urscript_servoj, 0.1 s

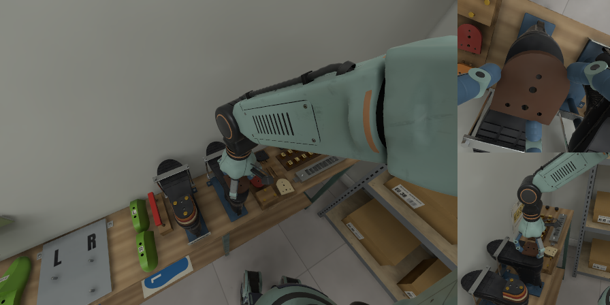R joints -39 5 119 -7 50 -73, 298 232 1042, 1 -1 -100, -44 90 -2, 69, tips 0 -42 146, 37 21 146, -37 21 147. Torso joints 278. Base. Camera 45 221 1519, 59 9 -80, 14 -99 0
servoj([-0.6730, 0.0793, 2.0767, -0.1301, 0.8805, -1.2785])
rq_move(132)
set_thumb([0.000, -0.042, 0.146])
set_index([0.037, 0.021, 0.146])
set_middle([-0.037, 0.021, 0.147])
set_torso([0.278])
set_base([0.000, 0.000, 0.0000])

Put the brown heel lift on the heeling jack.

servoj([-0.6720, 0.0879, 2.0838, -0.1290, 0.8647, -1.2784])
rq_move(158)
set_thumb([0.000, -0.038, 0.146])
set_index([0.030, 0.016, 0.145])
set_middle([-0.030, 0.018, 0.146])
